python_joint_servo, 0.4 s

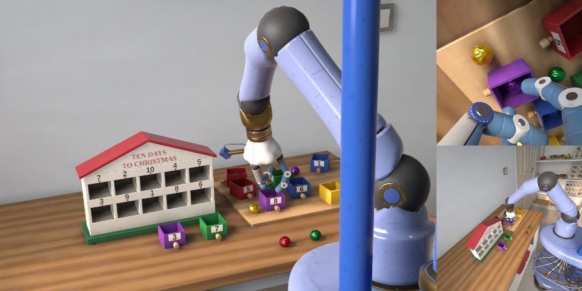R joints -47 35 -44 108 19 40 50, 523 55 64, 14 -18 -97, 58 -79 23, 35, tips 0 29 103, 21 12 147, -21 12 147. Torso joints 475. Base. Camera -856 625 683, 90 -29 -32, -32 -95 -5
arm.servo_j([-0.824, 0.614, -0.768, 1.889, 0.328, 0.698, 0.873])
arm.gripper.move(0.035)
arm.move_thumb(0.000, 0.029, 0.103)
arm.move_index(0.021, 0.012, 0.147)
arm.move_middle(-0.021, 0.012, 0.147)
torso.move(0.475)
base.move(0.000, 0.000, 0.000)

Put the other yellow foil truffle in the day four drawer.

arm.servo_j([-0.890, 0.696, -0.854, 1.766, 0.450, 0.917, 1.315])
arm.gripper.move(0.036)
arm.move_thumb(0.000, 0.029, 0.102)
arm.move_index(0.022, 0.012, 0.148)
arm.move_middle(-0.022, 0.012, 0.146)
